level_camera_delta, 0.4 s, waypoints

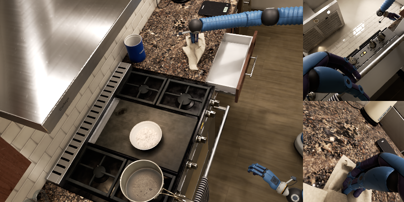R 61 1383 1529, -3 100 -2, 7 2 100, 0, tips 15 36 144, 23 48 141, 6 49 141, -11 44 138. L 306 1573 628, -62 56 54, 43 83 -37, 37, tips 15 -16 145, 23 -67 142, 6 -67 142, -11 -68 137. Camera 2310, -14 79 60, 99 17 0

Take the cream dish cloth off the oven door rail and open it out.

R498492530500500500500t500497500i500502501m500502501r500503500 L500500500500500500499t500499500i500501500r500500500
